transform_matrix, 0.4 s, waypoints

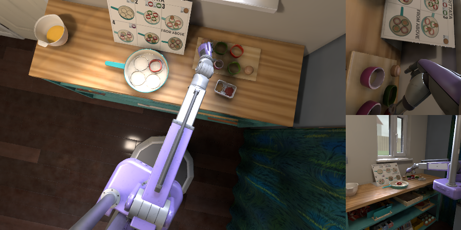R 837 91 90, 57 -37 -74, 55 84 0, 57, tips 15 -4 122, 16 98 120, 6 36 87, -9 32 78, -18 32 70. Base. Camera 364 61 1105, 7 4 -100, 47 -88 0
matrix: -0.614 0.549 0.567 0.837 0.404 0.836 -0.372 0.091 -0.678 0.001 -0.735 0.090; gripper: 0.057; thumb: 0.015 -0.004 0.122; index: 0.016 0.098 0.120; middle: 0.006 0.036 0.087; ring: -0.009 0.032 0.078; little: -0.018 0.032 0.070
base: 0.000 0.000 0.000

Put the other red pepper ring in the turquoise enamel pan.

matrix: -0.610 0.551 0.569 0.940 0.405 0.834 -0.374 -0.039 -0.681 0.002 -0.733 0.071; gripper: 0.056; thumb: 0.014 -0.004 0.122; middle: 0.007 0.036 0.087; ring: -0.009 0.031 0.077
